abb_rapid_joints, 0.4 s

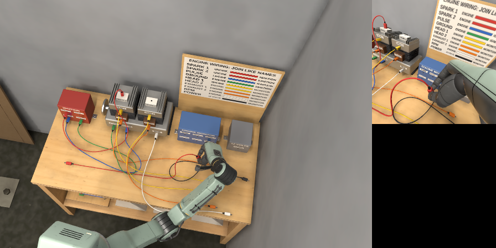R joints 37 37 93 42 -106 -19, 644 -219 202, -2 34 -94, 99 17 4, 0, tips 19 44 148, 21 70 150, 8 54 75, -14 52 67. Torso joints 588. Base. Camera 36 -247 1746, 43 8 -90, 30 -95 6
MoveAbsJ [36.8,36.7,92.6,42.2,-105.8,-19.3], vmax, fine, tool0;
g_MoveTo 0.0;
Set_thumb [18.8,43.9,147.9];
Set_index [21.4,69.6,150.3];
Set_middle [8.0,53.9,75.1];
Set_ring [-13.6,52.1,66.7];
Set_torso [588.0];
Set_base [0.0,0.0,0.0];

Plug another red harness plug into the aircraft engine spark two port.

MoveAbsJ [30.5,36.0,98.9,50.7,-108.1,0.3], vmax, fine, tool0;
Set_thumb [26.7,77.7,132.1];
Set_index [28.9,34.5,133.3];
Set_middle [7.9,54.0,75.0];
Set_ring [-13.5,51.4,67.2];
Set_base [0.1,0.0,0.0];
